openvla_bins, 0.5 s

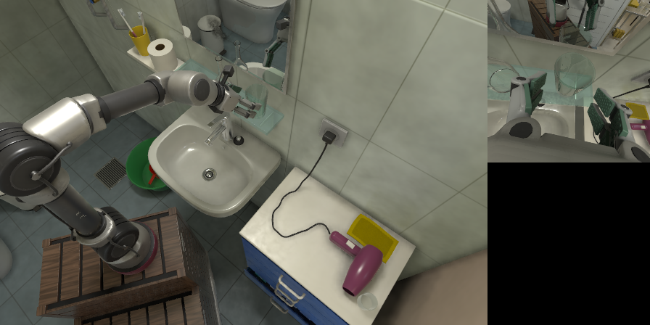R 4 -192 953, 55 -3 83, 64 65 -40, 84. Camera 1112, -5 -49 -87

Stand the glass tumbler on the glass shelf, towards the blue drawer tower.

101 136 96 128 128 128 255
